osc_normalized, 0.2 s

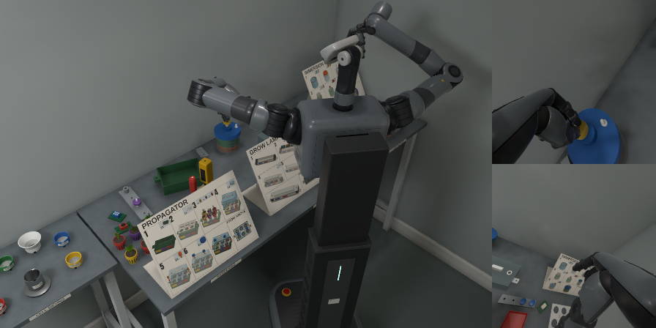R 551 -210 518, 1 0 -100, 97 26 1, 70, tips 17 -13 122, 29 104 124, 6 44 75, -13 40 66. L 618 350 173, 1 0 -100, -97 -24 -1, 0, tips 14 -40 122, 24 -56 125, 6 -50 123, -14 -43 56. Base. Camera -1166 468 1366, 77 -9 -64, -13 -99 -1

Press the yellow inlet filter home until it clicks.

[0.000, 0.000, 0.000, 0.000, 0.000, 0.000, -0.47, 0.000, 0.000, 0.000, 0.000, 0.000, 0.000, 0.000, 0.000, 0.000, 0.000, 0.000, 0.000, 0.002, -0.001, 0.016, 0.000, 0.000, 0.000, 0.99, -0.002, 0.016, 0.004, 0.000, -0.014, 0.003, 0.000, -0.015, -0.001, 0.000, 0.000, 0.000, 0.000, 0.000, 0.000]
